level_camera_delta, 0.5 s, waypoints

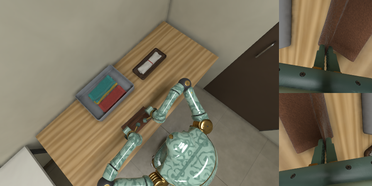R 35 1102 227, -38 87 33, -59 -50 63, 6. L -121 1103 87, -35 87 36, 64 50 -58, 6. Base. Camera 1180, -2 94 33, 100 2 0

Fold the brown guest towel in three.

R518531481511500510501 L517530483510500511501 B500500500
